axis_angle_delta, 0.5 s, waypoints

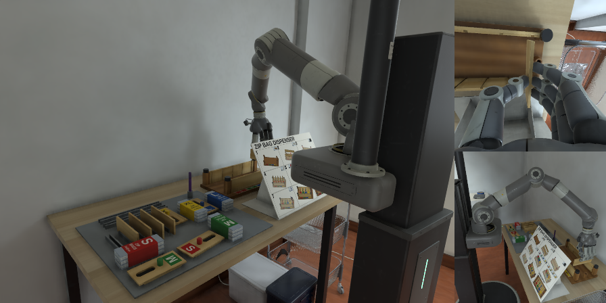R 687 -186 155, 2 -15 -99, 17 -97 15, 0, tips 0 -13 175, 30 10 178, 0 10 177, -30 10 178. Base. Camera -404 749 493, 81 -54 -24, -55 -84 2

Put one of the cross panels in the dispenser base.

position: 0.3 -1.0 -1.0; rotation: -0.39 -0.91 0.12 0.6; gripper: 0.1; thumb: 0.0 2.1 -1.1; index: 0.0 -1.2 -0.5; middle: 0.0 -1.0 -0.5; ring: 0.0 -1.1 -0.5
